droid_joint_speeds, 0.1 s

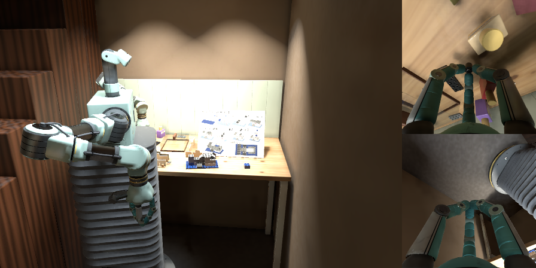R joints 67 123 -82 134 -114 86 84, 148 -517 170, 1 -1 -100, 14 99 -1, 0, tips 0 -6 146, 7 5 146, -6 5 146. L joints 65 118 -107 110 -107 57 131, 110 616 48, 1 0 -100, -90 43 -1, 11, tips 0 15 147, 13 -8 147, -8 -5 145. Torso joints 410. Base. Camera 226 -1427 810, 13 93 -34, 99 -14 -1

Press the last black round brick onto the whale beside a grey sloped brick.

[0.00, 0.00, 0.00, 0.00, 0.00, 0.00, 0.00, 1.00, 0.000, 0.000, 0.000, 0.000, 0.000, 0.000, 0.000, 0.000, 0.000, -0.23, 0.20, 0.66, 0.26, 0.06, 0.48, -0.18, 1.00, 0.000, 0.000, 0.000, 0.000, 0.000, 0.000, 0.000, 0.000, 0.000, 0.000, 0.000, 0.000, 0.00]
